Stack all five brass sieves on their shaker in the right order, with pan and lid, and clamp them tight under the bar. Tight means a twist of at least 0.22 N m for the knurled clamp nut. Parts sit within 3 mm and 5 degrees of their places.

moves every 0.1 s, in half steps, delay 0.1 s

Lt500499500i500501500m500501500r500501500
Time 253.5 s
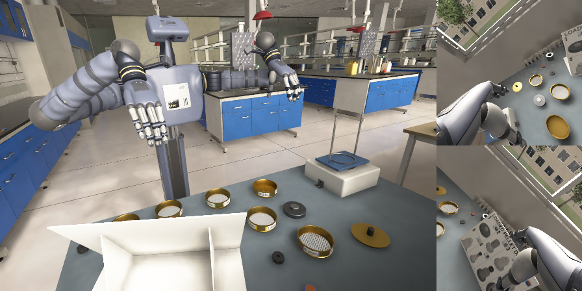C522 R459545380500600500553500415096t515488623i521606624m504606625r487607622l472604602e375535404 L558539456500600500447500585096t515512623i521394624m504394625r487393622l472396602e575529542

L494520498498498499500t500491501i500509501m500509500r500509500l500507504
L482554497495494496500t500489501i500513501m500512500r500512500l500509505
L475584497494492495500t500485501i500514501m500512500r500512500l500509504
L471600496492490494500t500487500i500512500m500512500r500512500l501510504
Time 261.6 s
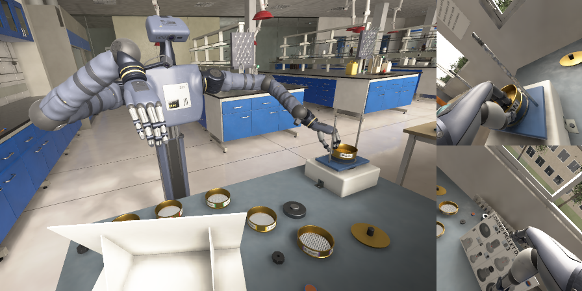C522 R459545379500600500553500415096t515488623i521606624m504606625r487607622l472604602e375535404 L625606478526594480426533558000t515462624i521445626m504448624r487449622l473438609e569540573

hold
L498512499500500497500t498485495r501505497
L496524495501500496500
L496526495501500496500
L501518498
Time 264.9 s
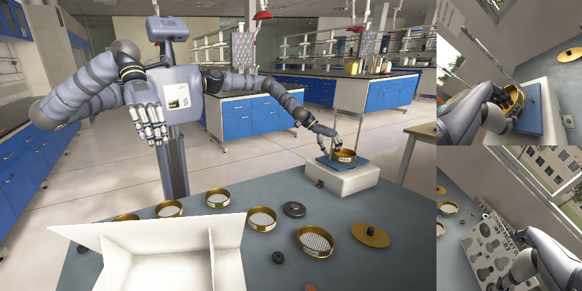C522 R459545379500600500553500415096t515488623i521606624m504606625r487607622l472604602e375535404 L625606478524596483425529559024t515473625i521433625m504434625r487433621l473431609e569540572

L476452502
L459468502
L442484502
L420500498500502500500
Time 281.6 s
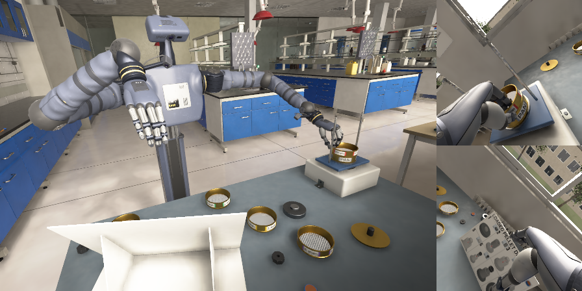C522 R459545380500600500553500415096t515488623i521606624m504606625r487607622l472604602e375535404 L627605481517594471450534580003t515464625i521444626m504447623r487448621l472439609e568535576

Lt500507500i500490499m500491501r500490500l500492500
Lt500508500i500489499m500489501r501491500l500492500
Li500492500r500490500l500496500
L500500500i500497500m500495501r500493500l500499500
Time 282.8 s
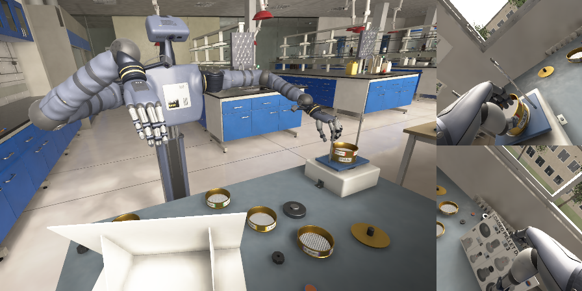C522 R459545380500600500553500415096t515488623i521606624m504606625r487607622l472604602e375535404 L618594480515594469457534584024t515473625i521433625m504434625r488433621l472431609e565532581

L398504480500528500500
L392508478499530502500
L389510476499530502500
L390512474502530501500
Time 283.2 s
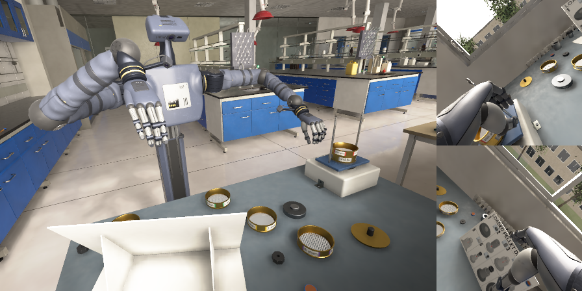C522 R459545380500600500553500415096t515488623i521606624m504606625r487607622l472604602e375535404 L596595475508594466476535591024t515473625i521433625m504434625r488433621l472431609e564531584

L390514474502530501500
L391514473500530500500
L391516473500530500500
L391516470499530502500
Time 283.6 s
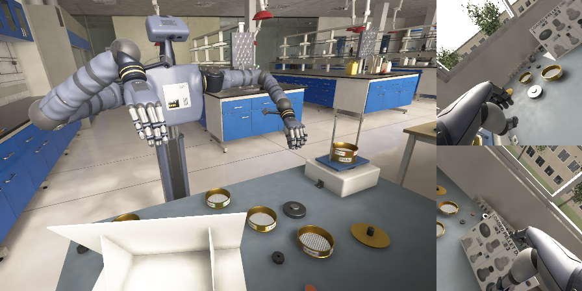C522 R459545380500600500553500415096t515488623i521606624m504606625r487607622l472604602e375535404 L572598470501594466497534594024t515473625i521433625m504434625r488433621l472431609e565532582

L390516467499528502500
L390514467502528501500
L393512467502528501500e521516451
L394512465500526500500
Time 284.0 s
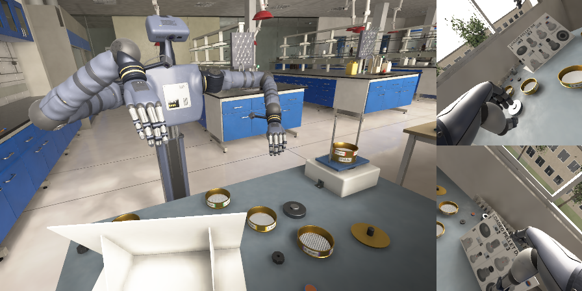C522 R459545380500600500553500415096t515488623i521606624m504606625r487607622l472604602e375535404 L549602463493594467516534593024t515473625i521433625m504434625r488433621l472431609e569536574

L394512462500524500500
L391516463500524500500
L394512462500524500500
L395512461500522500500
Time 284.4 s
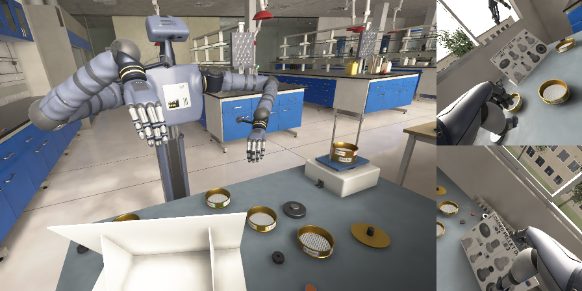C522 R459545380500600500553500415096t515488623i521606624m504606625r487607622l472604602e375535404 L526605455488594469533533588024t515473625i521433625m504434625r488433621l472431609e572544560

L395512461500520500500
L395512461500520500500
L396510459500520500500
L396510459500518500500
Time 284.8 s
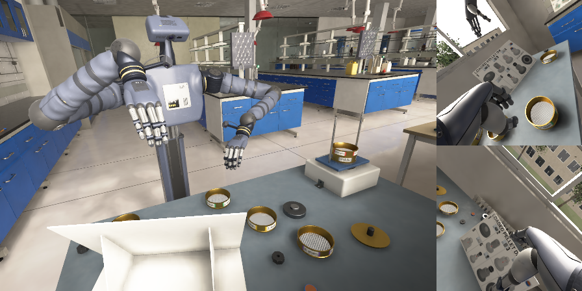C522 R459545380500600500553500415096t515488623i521606624m504606625r487607622l472604602e375535404 L503607447484594471546533582024t515473625i521433625m504434625r488433621l472431609e571555542

L395512461500516500500e474550407
L395512461500514500500e465548405
L395510461500514500500e458544405
L395510461500512500500e450544409
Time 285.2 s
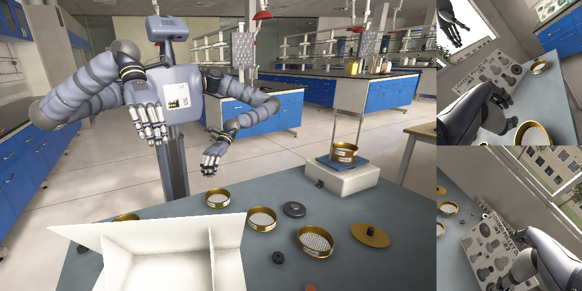C522 R459545379500600500553500415096t515488623i521606624m504606625r487607622l472604602e375535404 L480610438481594474555533577024t515473625i521433625m504434625r488433621l472431609e564565522

L396512459500512500500e443540412
L395512461499512502500e436534414
L395512461497512500500
L395514461498510499500
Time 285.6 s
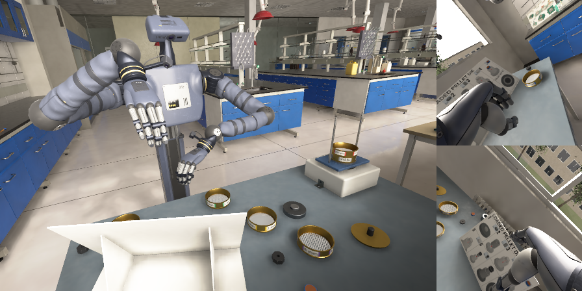C522 R459545379500600500553500415096t515488623i521606624m504606625r487607622l472604602e375535404 L457612430478594475562533571024t515473625i521433625m504434625r488433621l472431609e550573503

L395514461500510500500
L397516462500510500500
L397518462500508500500
L398522463500508500500
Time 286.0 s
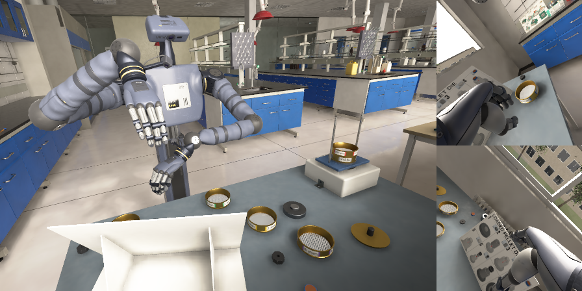C522 R459545379500600500553500415096t515488623i521606624m504606625r487607622l472604602e375535404 L435616421477595478567532567024t515473625i521433625m504434625r488433621l472431609e532577488

L403526464497508500500e411506453
L418530470497506500500
L439536478500504500500
L465530487500502500500e454520499
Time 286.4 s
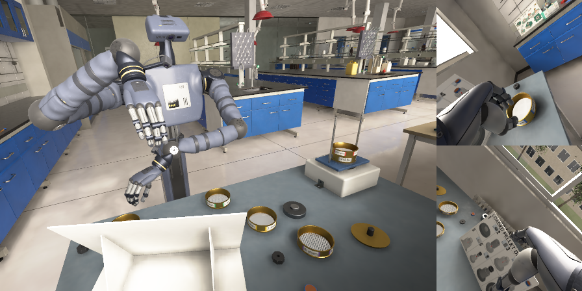C522 R459545379500600500553500415096t515488623i521606624m504606625r487607622l472604602e375535404 L417623415476595479570532564024t515473625i521433625m504434625r488433621l472431609e515578480

L486516495e477524511
Le493516510
hold
hold
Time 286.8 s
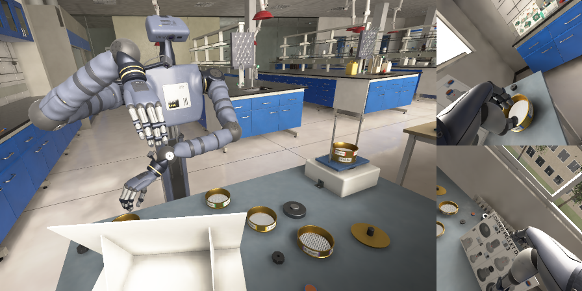C522 R459545380500600500553500415096t515488623i521606624m504606625r487607622l472604602e375535404 L415624414476595478570532563024t515473625i521433625m504434625r488433621l472431609e512581481

L500502500
hold
L502512501
L502534501
L503550500
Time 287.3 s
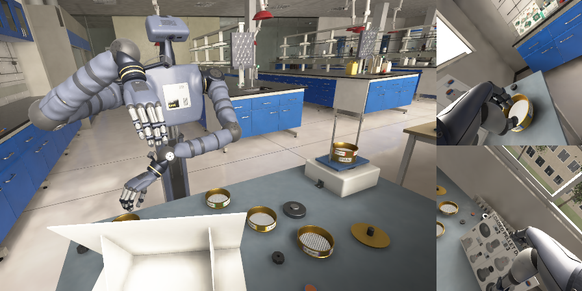C522 R459545379500600500553500415096t515488623i521606624m504606625r487607622l472604602e375535404 L415627414476595478570532563024t515473625i521433625m504434625r488433621l472431609e511582482

L501554498
L500548500
L500538500
L500522500e490512510
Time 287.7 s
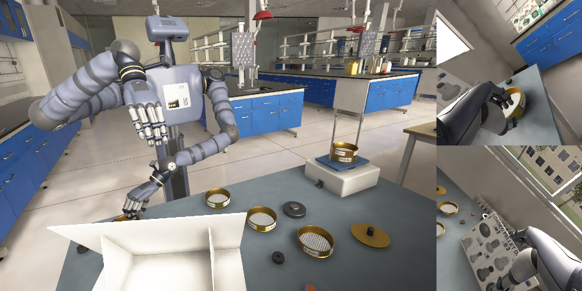C522 R459545379500600500553500415096t515488623i521606624m504606625r487607622l472604602e375535404 L415637414476595478570532563024t515473625i521433625m504434625r488433621l472431609e509585484

L500510500e494510508
hold
hold
hold
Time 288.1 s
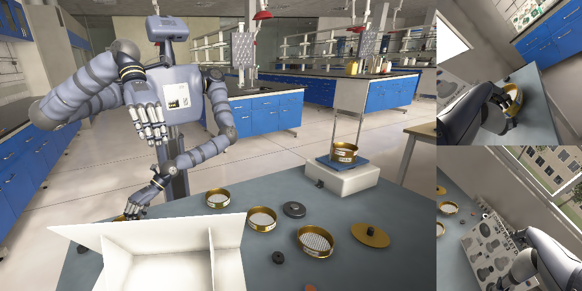C522 R459545379500600500553500415096t515488623i521606624m504606625r487607622l472604602e375535404 L415640414476595478570532563024t515473625i521433625m504434625r488433621l472431609e508587485

Lt500494500i500504500m500505500r500505500l500505500
hold
Lt500494500i500505500m500505500l500505500
Lt500495500i500505500m500505500r500505500l500505500
Lt500495500i500505500m500505500l500504500
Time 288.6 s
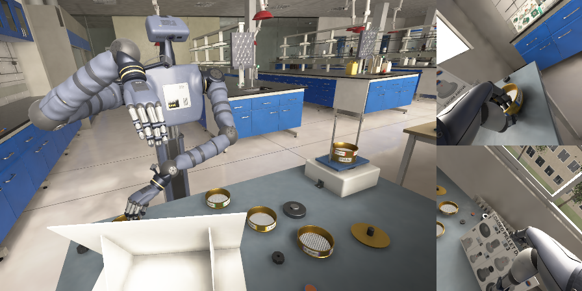C522 R459545379500600500553500415096t515488623i521606624m504606625r487607622l472604602e375535404 L415639414476595478570532563012t515466625i521439625m504439625r488439621l472437609e508587485

Lt500495500i500505500m500505500r500505500l500505500
Lt500500499i500505500m500505500r500505500l500499500
Li500505500m500505500r500505500
Li500506500m500505500r500505500
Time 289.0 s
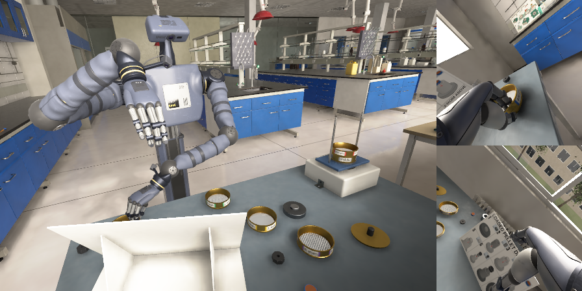C522 R459545379500600500553500415096t515488623i521606624m504606625r487607622l472604602e375535404 L415639414476595478570532563004t515464624i521444626m504446626r488445622l472438609e508587485

Lt500493499i500503499m500500499r500505500l500501500
Lt501488498i500504498m500500499r500503500l500501500
L500500503t500490498i500502498m500499499
L499484502t500491498i500504498m500501500r500502499
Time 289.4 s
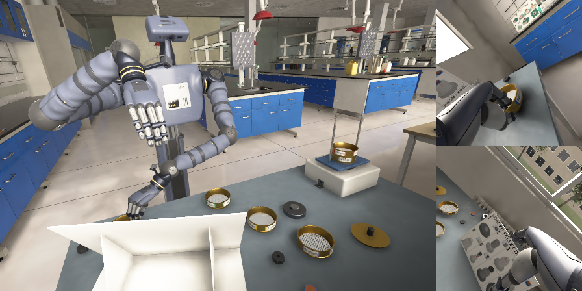C522 R459545379500600500553500415096t515488623i521606624m504606625r487607622l472604602e375535404 L415640414476595478570532563001t516462624i521444626m504447625r487448622l472438609e508587485

L500456500t500491497i499507497r501503498l500501500
L500438500t500489496i499508497m500501499
L500436500m500501499r501504498
L500452500t500487495i500509496m500501499l500501500
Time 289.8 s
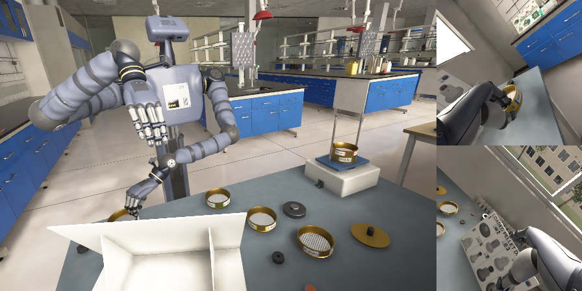C522 R459545379500600500553500415096t515488623i521606624m504606625r487607622l472604602e375535404 L415629414476595478570532563000t516461624i520444625m504448624r488448622l472439609e511584484

L500476500t500486494i500510496m500502499
Lt500485494
L500500500499502502500l500501500
hold
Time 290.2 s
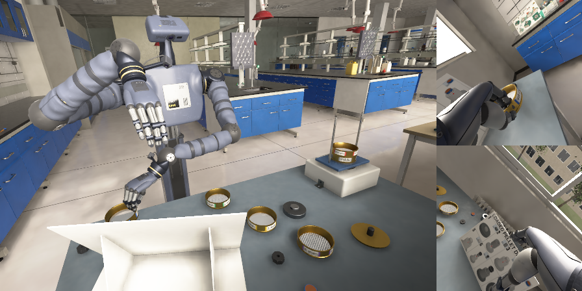C522 R459545379500600500553500415096t515488623i521606624m504606625r487607622l472604602e375535404 L415626414476595478571533563000t516461624i521445625m504449624r488448622l472439609e511583483

hold
L502498501
L510484503500498500500
L524460508
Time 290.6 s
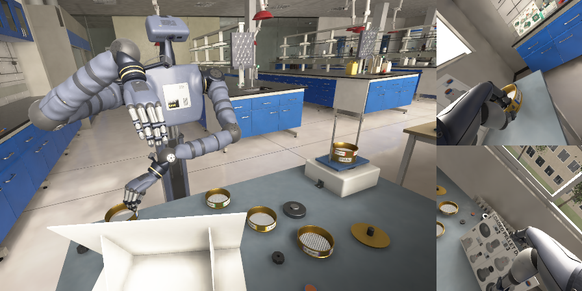C522 R459545379500600500553500415096t515488623i521606624m504606625r487607622l472604602e375535404 L416625414476595478570533563000t516461624i521445625m504449624r488448622l472440609e512583483

L547444514500496500500
L571446522500494500500
L588452529499492502500
L597456533499492502500e587484541
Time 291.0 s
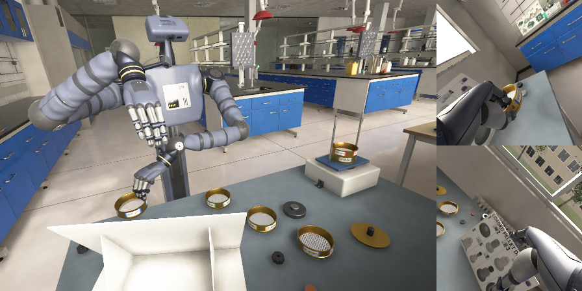C522 R459545379500600500553500415096t515488623i521606624m504606625r487607622l472604602e375535404 L430614418476594477567533566000t516461624i521445625m504449624r488448622l472440609e526581487

L600462536500492500500t499485495r500504498l501502500e589478545
L600466536500490500500e584478551
L601470538501490498500
L602470540500490500500
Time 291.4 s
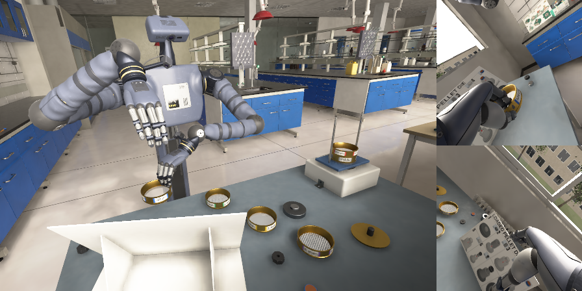C522 R459545379500600500553500415096t515488623i521606624m504606625r487607622l472604602e375535404 L451607426478594475563533570000t516461624i521445625m504449624r487448622l473441609e544577499

L603474542500488500500
L601478544502488501500
L601478544502488501500
L601478544500488500500
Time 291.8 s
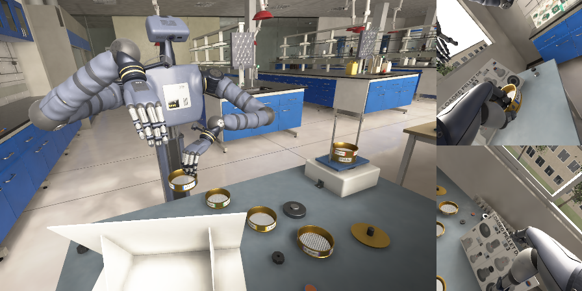C522 R459545379500600500553500415096t515488623i521606624m504606625r487607622l472604602e375535404 L476601436480594473555533576000t516460624i521445625m504449624r487448622l473441609e559571516

L602480547500488500500
L601482548501486498500t498485494i499509497r501505498l499501499e547446599
L600482550500486500500e538442601
L597484551500486500500e529440603
